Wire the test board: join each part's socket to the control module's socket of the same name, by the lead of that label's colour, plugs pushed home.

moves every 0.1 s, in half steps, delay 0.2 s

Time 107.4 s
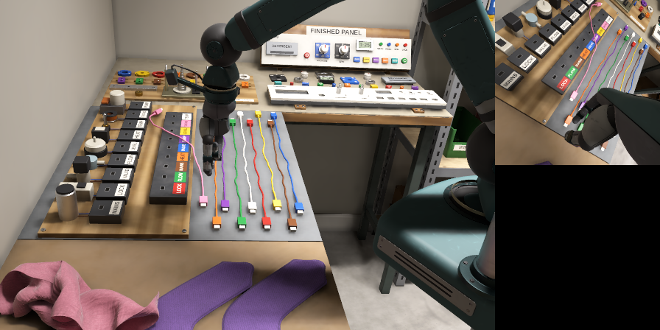C529 R489619453497580440501560580008t515530624i516563625m506544574e568517441

R503492422511426519500
R503490420511426519500
R502490418514426520500
R504490418516426520500
R504490418516428520500
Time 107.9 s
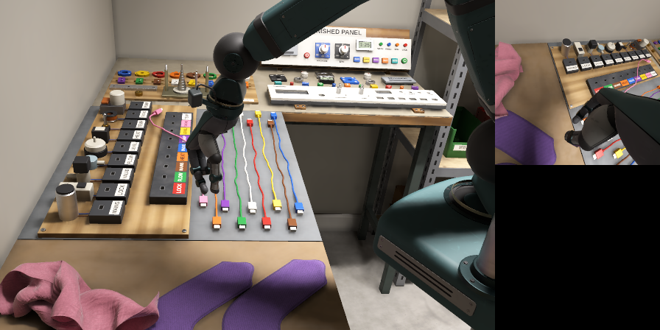C529 R491617431521588458433544559008t515530624i516563625m506544574e576511431

R506490417518428521500
R506490417519428523500
R508490416519428523500
R509492416521430522500
R511492415522430524500
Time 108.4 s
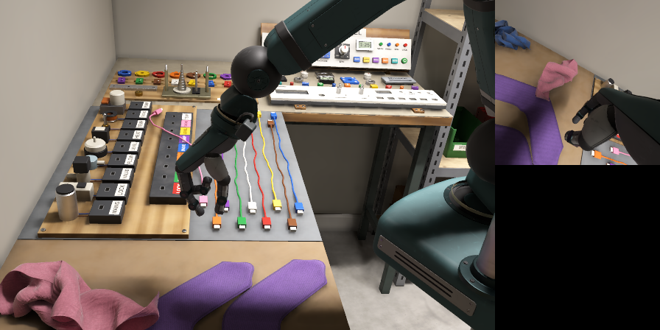C529 R492615411521597490403521507008t515530624i516563625m506544574e583509425

R511492415522430526500
R512494417523432528500
R512494417524432530500
R514494416526432531500
R516494415527434533500
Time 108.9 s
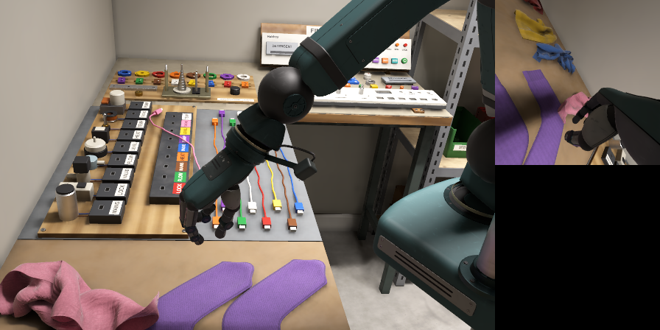C529 R494613391493598518415503448008t515530624i516563625m506544574e588507420

R515494424524442532500
R513496438520452527500
R509498456513470519500
R505500479505486509500
R502500493
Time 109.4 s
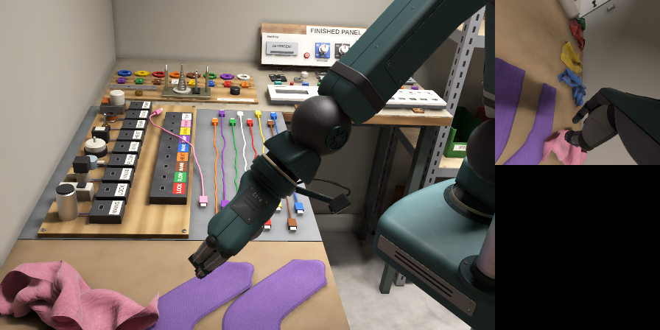C529 R495611375459588526447500415008t515530624i516563625m506544574e590507417

hold
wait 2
B500500499
B500500493
B500500480
B500500464
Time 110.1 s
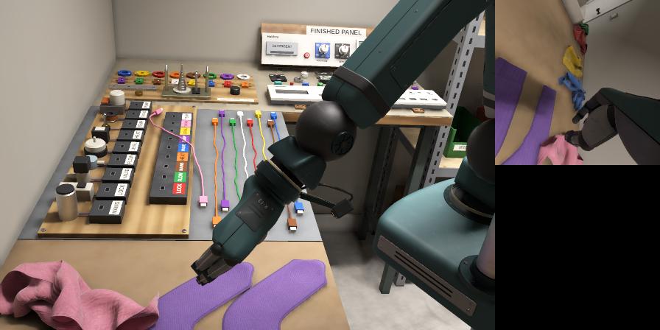C529 R495611373457586525450500413008t515530624i516563625m506544574e590507417

R499500503 B500500451
B500500440
R501500502 B500500432
B500500428
B500500427
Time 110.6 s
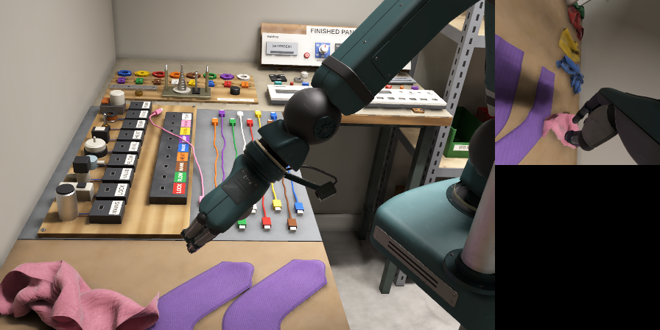C529 R490611395461586532436500423008t515530624i516563625m506544574e591507422

R500500500500502500500 B500500428
B500500432
R501498502500500500500 B500500440
R502498499 B500500450
B500500463
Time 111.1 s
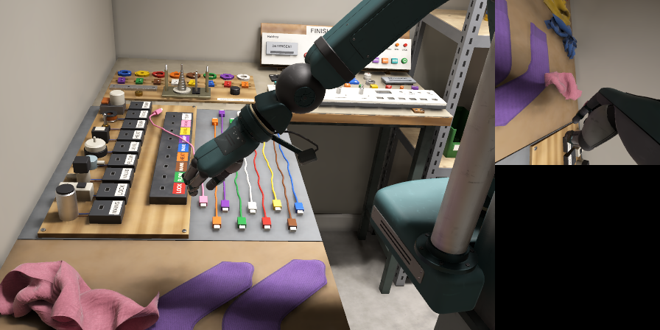C529 R489611430472587541418500443008t515530624i516563625m506544574e594507430

B500500477
R499500498 B501500491
B506500500
B515500502
B526500502
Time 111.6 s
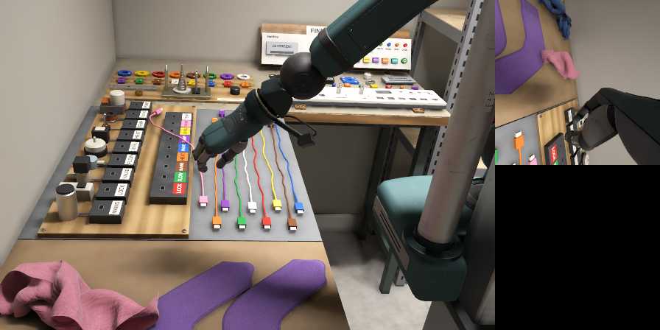C529 R492611443476587544413500451008t515530624i516563625m506544574e595507432

B537500501
B546500501
B553500501
B559500501
R500500500 B563500501
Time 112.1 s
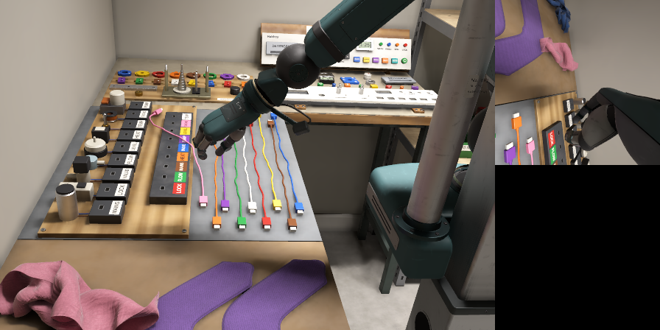C529 R490611461475587544413500451008t515530624i516563625m506544574e594507453

B567500501
B568500502
B567500502
B566500501
B562500501
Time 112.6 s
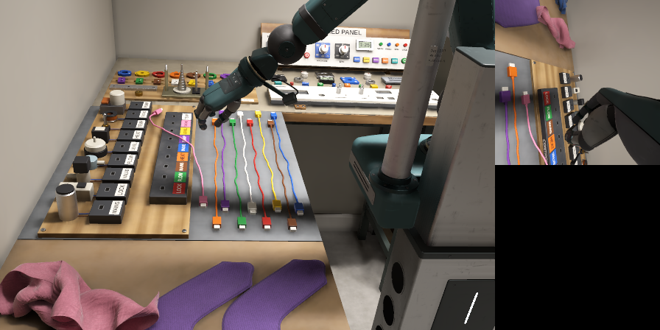C529 R488611495475587543413500450008t515530624i516563625m506544574e591507489

B556500501
B550500501
B542500501
B533500501
B522500501
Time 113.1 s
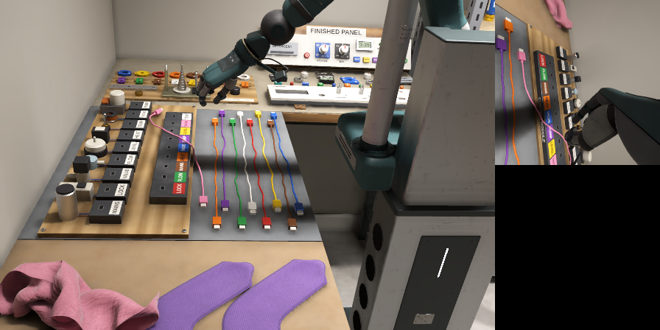C529 R485611525475587543413500450008t515530624i516563625m506544574e589507518

B512500500
hold
hold
hold
hold
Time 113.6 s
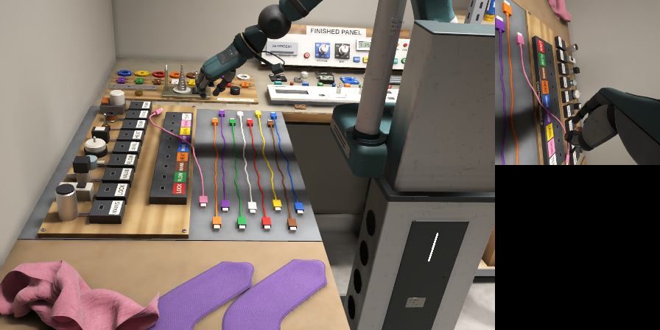C529 R485611533475587543414500450008t515530624i516563625m506544574e588507524

hold
R462514512500502500500
R423530522500504500500
R404538529500504500500
R406536528500504500500
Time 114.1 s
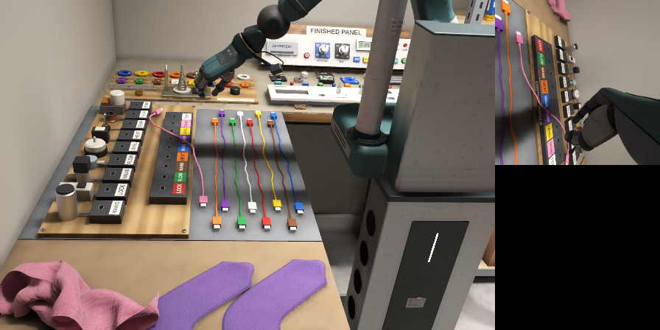C529 R482612534475586543413500450008t515530624i516563625m506544574e585508524

R410534527501504502500
R413532525501504502500
R445522518
R481506507
R500498500
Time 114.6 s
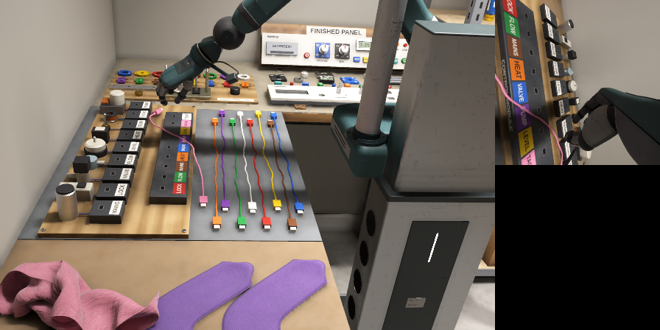C529 R455622542478587544411501454008t515530624i516563625m506544574e561522528

hold
hold
hold
R497504520496506495500t500496500i499504500
R490512542491514488500
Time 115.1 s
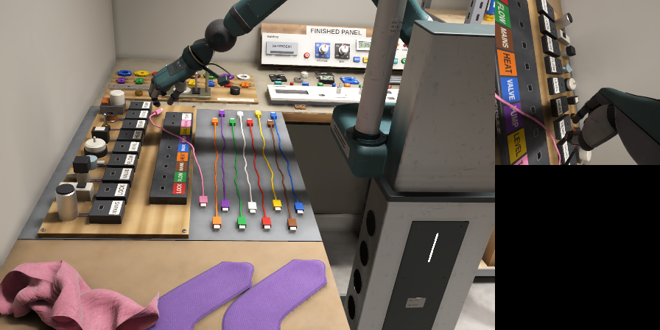C529 R454623542477587544411500454008t515530624i516563625m506544574e561522528

R482520568486524480500i500503500
R481524588484530474500
R480528597483532472500
R478530597481534473500
R480528597482534475500
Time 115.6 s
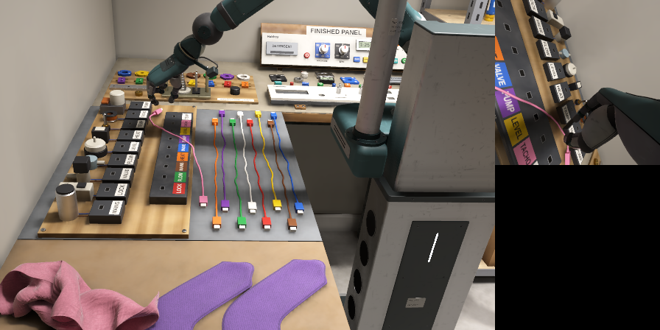C529 R452627555496592538406509468014t515526624i515567625m506544574e554528534

R483528592485530476500
R487530569489522481500
R491530546494514489500
R496526523497506497500
R499522509499502498500
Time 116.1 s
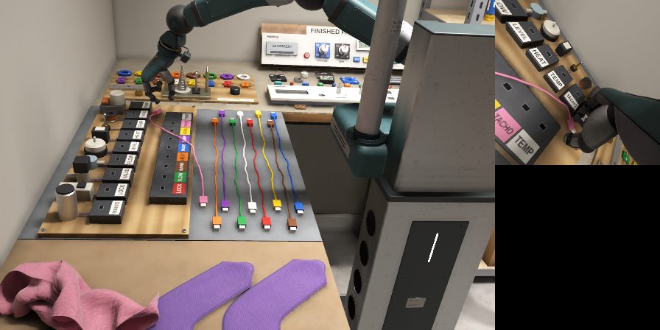C529 R448635578527594521405529492014t515526624i516567625m506544574e542550546

R501518502500500500500
R500514500
R500510500
R500510500
hold
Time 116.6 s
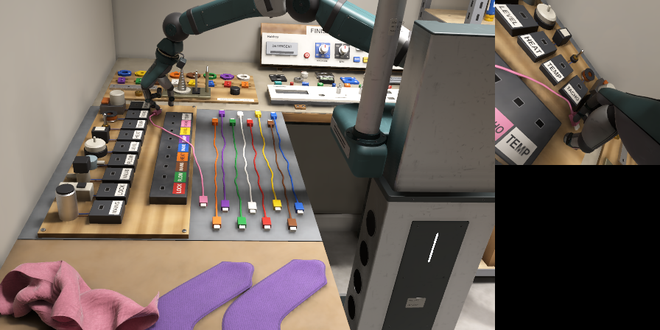C529 R448641581530594519405531495014t515526624i516567625m506544574e539556548

hold
hold
R503502501i499502500
R506500504500502500500
R512500509
R512500510500502500500
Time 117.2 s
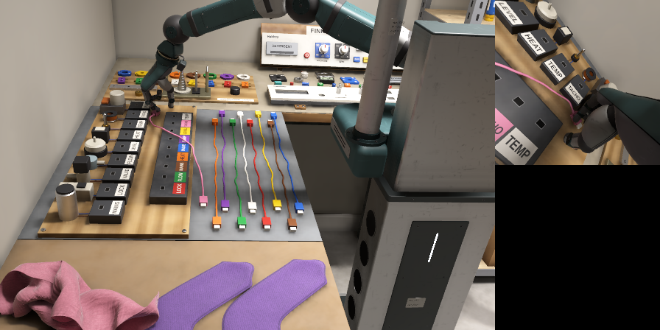C529 R448642581529594519405531495014t515526624i515566625m506544574e539556548

R512500510500502500500
R512498510500502500500i500500501
R513498512500502500500
R513500512500502500500i500499500
R512500509500502500500
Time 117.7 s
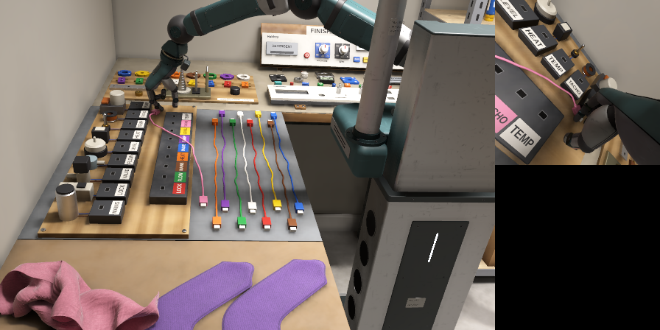C529 R451642583530594518405531497015t515526624i515568626m506544574e541553550

R509496507
R502482506503500508500
R497468503507498514500
R495466504511496524500
R491476505515494531500
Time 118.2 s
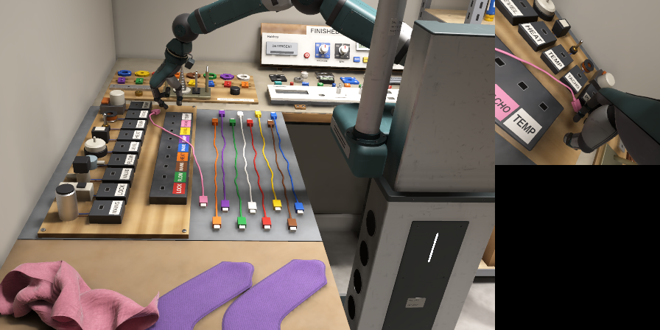C529 R453641586528594519404529498014t515526624i515567626m506544574e543550550

R490484508519492534500
R489486506518492532500
R493490505512496521500
hold
R500500500
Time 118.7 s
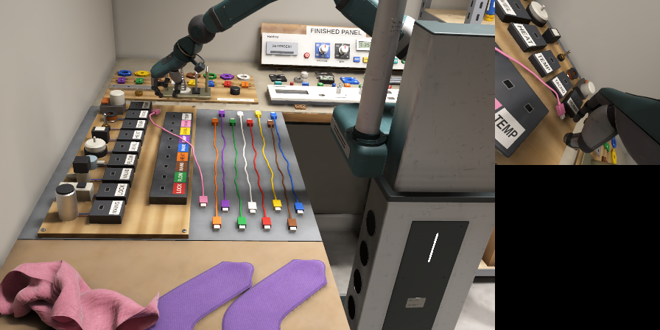C529 R450635588501594533400503495014t515526624i515567626m506544574e549539548

hold
hold
hold
R497508491500500504500
R491518482500500511500
R491526476500500513500
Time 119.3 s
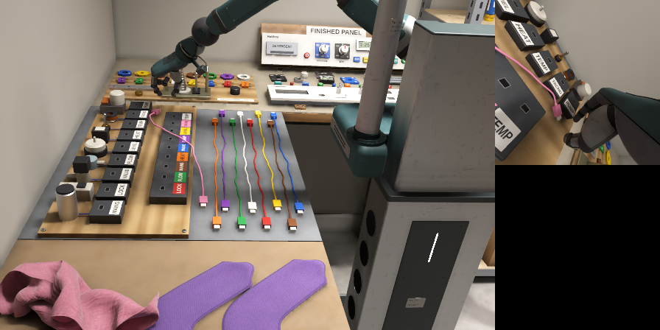C529 R449634588498594535400500494014t515526624i515567626m506544574e549538547

R491528476500500513500
R493526481499500509500
R497522491500500504500
R499518496
R499516498
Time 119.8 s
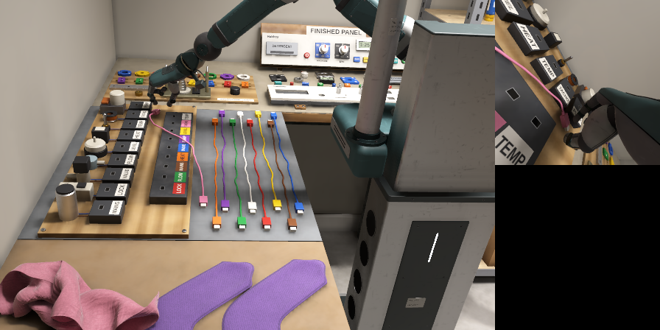C529 R447641582489593535401490495014t515526624i515567626m506544574e547541546

R499512498
R500508500
hold
R500504500500500500500i500501500
hold
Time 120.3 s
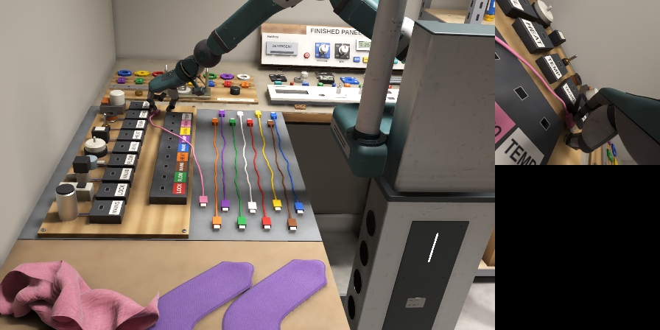C529 R446644582488593535401489495014t515526624i515566625m506544574e546542546

hold
R505504502
R508504505
R512504509500502500500i500501500
R515504512
R516504513499502498500
R516504513499504498500i501499500
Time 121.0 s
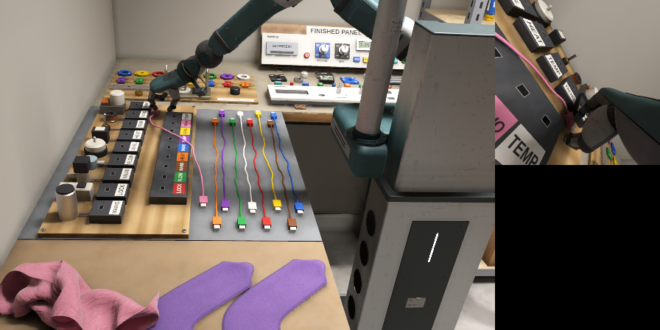C529 R447644583488593535401489495015t515526624i515568625m506544574e547541546

R517504513i501498500
R518504515
R517504513499502498500i500497500
R515500512
R512498510500502500500
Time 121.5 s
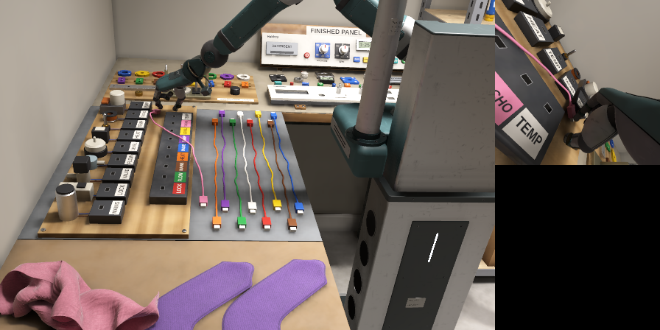C529 R451644586489593535401489497015t515526624i515569625m506544574e548540547

R510496509500502500500
R503478508500500496500
R494460507500498494500
R482454509500494487500
R476458511500492483500
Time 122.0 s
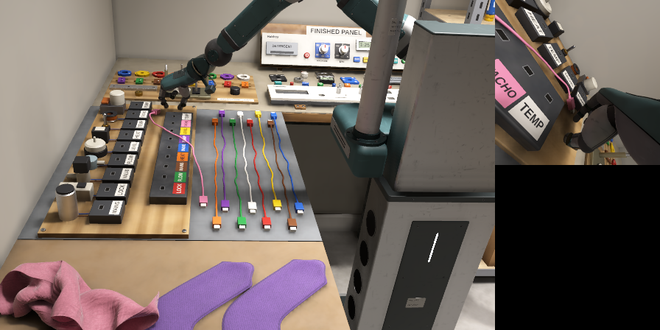C529 R454643588490593535400490499014t515526624i515567626m506544574e550538548

R484474508500494487500
R495490504500498496500
hold
hold
R501500480500496500500t500504500i500495500
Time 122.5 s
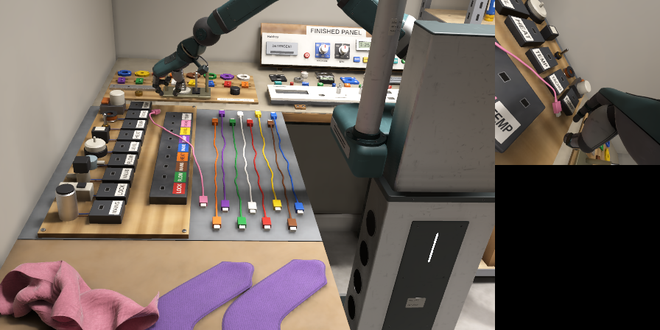C529 R450634590498593535400500494014t515526624i515567626m506544574e550538548

R501498457500494500500
R503494433501490502500t500504500
R503494416503486501500t500503500i500496499
R504494407502484499500t500501500i500500499
R503494405502484499500i500501500
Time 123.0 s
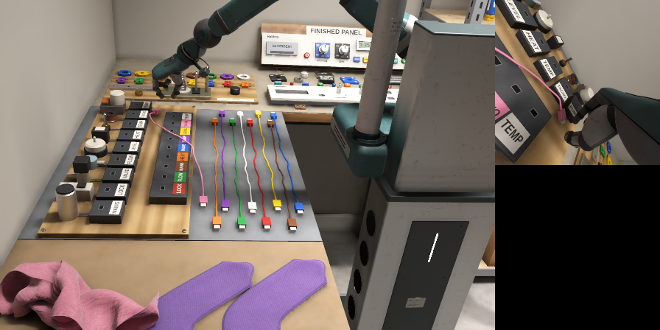C529 R450634582496593536401500490008t515530624i515562626m506544574e551536545

R503494403500484500500
R503494405500484500500
R504494418500486500500
R503496437500488500500
R500498466
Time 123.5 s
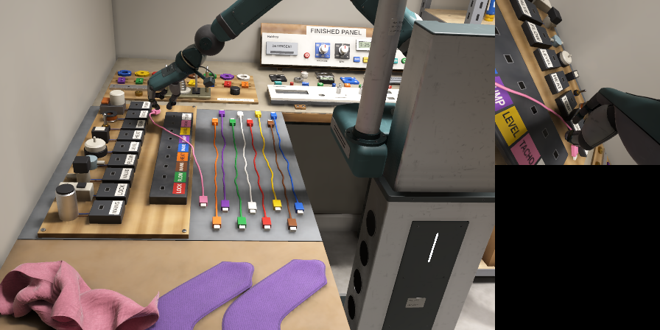C529 R451632555490593536404500473007t515531624i515562625m506544574e553529533

R500500487
R500500496
hold
hold
hold
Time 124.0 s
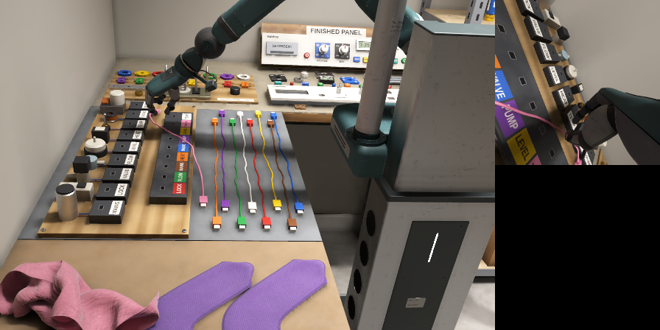C529 R451632548488593535405500470007t515531624i515562625m506544574e554529531

R496506506502500499500t500502500i500498500
R491512512t501506498i501493498m500500498
R487518517503500501500t500502499i500498499m499500500
R483522523503500501500t501506498i501494498m500500498
R484526525503500501500t500499501i500501501m500500501
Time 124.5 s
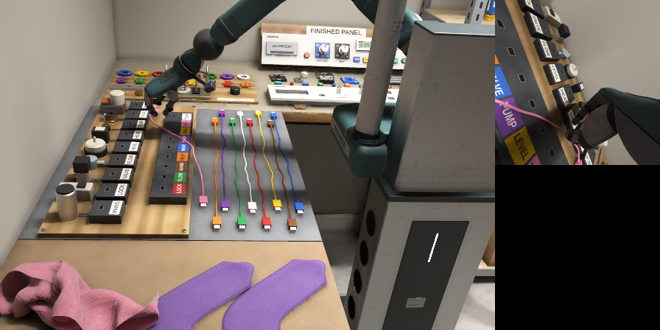C529 R450633550489593536405500470002t516534623i516558624m506544573e553530532

R485526523503500501500t500504499i500496499m500500498
R490524514503500501500t500508497i501492497m500500497
R496520506t499496501i499504501m500500501
R499518503t500498501i500502501m500500502
R501516502t500503499i500497499m500500499
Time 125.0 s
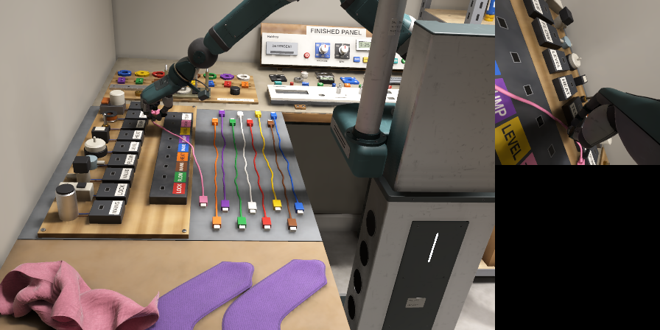C529 R446640555488592538405500470000t516540622i517553623m506544571e548536534

R500512500t500497501i499504501m500500501
R502508499
Ri499506502
Rt500498501
Rt500498501
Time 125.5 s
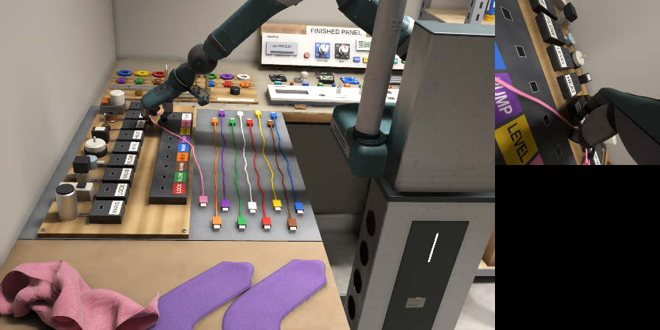C529 R446643555488591538405500470001t515535623i516559625m506544574e546538535

Rt500497501
Rt500503501i501495500
hold
Rt500504500i500495500
Rt500506500i500495500
Ri501495500
Rt500506500i501494499
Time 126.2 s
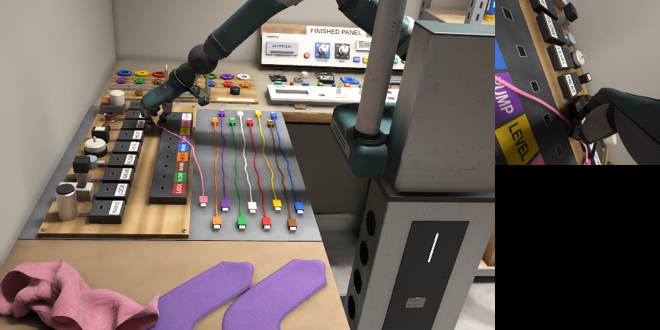C529 R447644555488592538405500470000t515538625i516555626m506544574e546538535

Rt500508499i501492498
Rt500507499i500495499
Rt501509497i502490497m500500499
Rt501515495i503483494m500500497
Rt501519493i503480492
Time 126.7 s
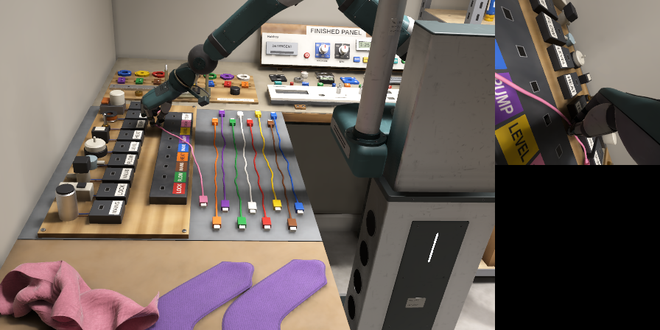C529 R447644555488592538405500470000t515540626i516555626m506544574e546538535

R500496500i503481493m500500497
R499490503m500500497
R500484504m500500497
R502478506m500500497
R506468511500502500500m500500497
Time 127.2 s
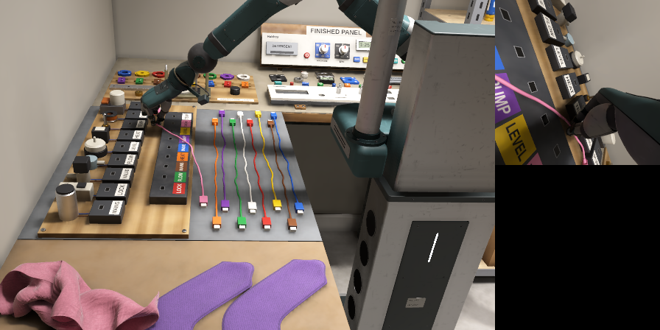C529 R446642556488591539405500470000t515540626i516553626m506544569e547537535

R513458517m500500497
R521448522500504500500m500500497
R524444525500506500500m500500497
R523450521m500501498
R517462517500504500500
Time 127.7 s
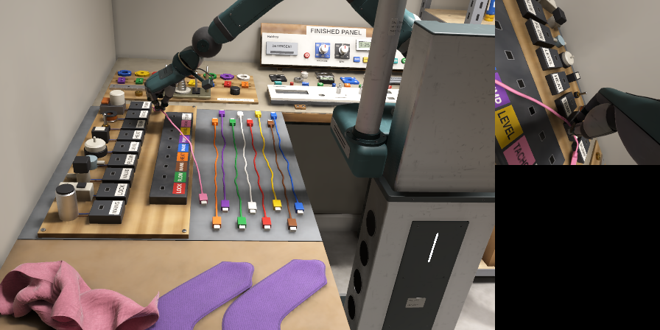C529 R450630560489591539404500473000t515540626i516553626m506544564e553530536

R509478512m500501499
R504492505
hold
hold
hold
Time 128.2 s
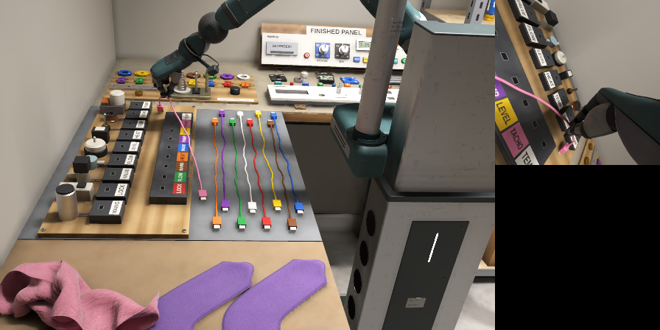C529 R453625562489591539403500474000t515540626i516553626m506545563e557526536

R508492505497504499500
R517484513496508500500
R532480518494512500500
R544482520491516499500
R551492517489518498500
R556504513489518498500
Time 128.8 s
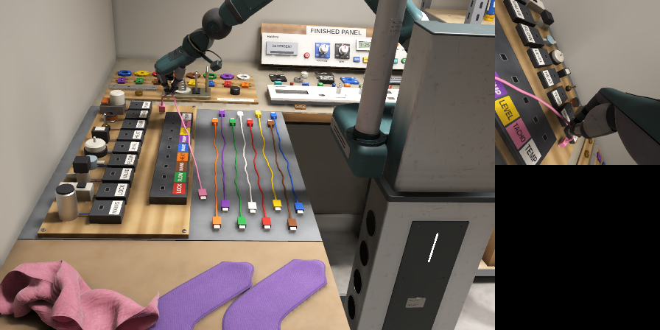C529 R456622565492593537402499479000t515540626i516553626m506545563e560524536

R558508513489518498500
R558508513489518498500
R557510511489518500500
R555510510491518499500
R548508510491516499500
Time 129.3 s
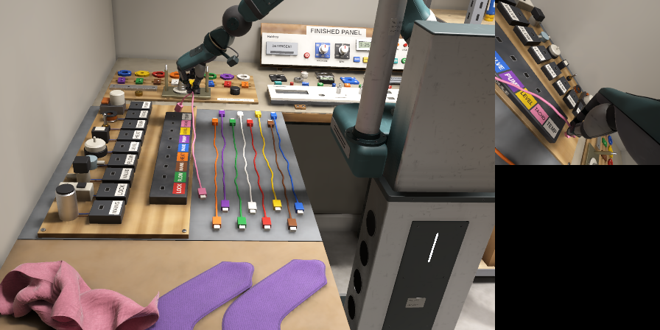C529 R471623568498596528400499496000t515540626i516553626m506545563e568518537

R538506510493512498500
R521502505
R507502502499502498500
R501500502
hold
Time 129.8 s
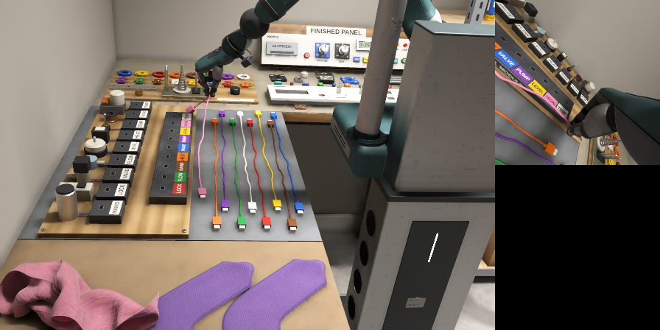C529 R482625569501598521400500508000t515540626i516553626m506545563e573515537

hold
hold
hold
hold
hold
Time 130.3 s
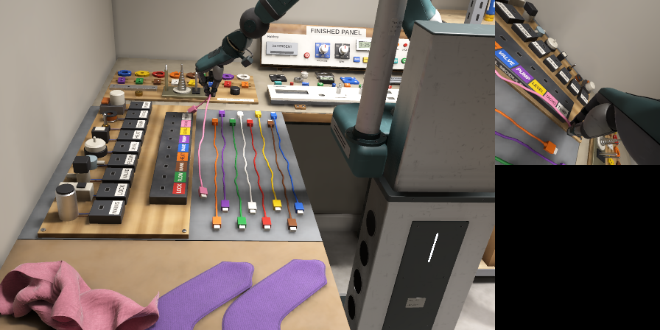C529 R482625570502598521400500508000t515540626i516553626m506545563e573515537

hold
hold
hold
hold
hold
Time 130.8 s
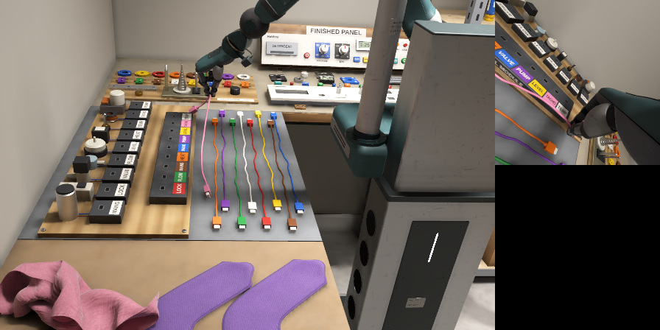C529 R482625570502598521400500508000t515540626i516553626m506545563e573515537

hold
hold
R499492498503498501500
R500484496504494500500
R502480495504494500500
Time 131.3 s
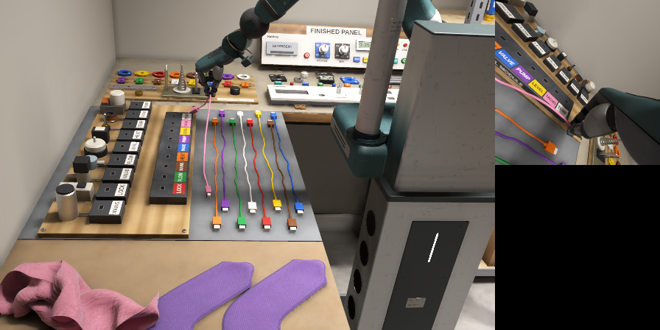C529 R482625570502598521400500508000t515540626i516553626m506545563e574515537

R500480496504494499500
R500480496504492499500
R500482494504494500500
R500488496503496501500
hold
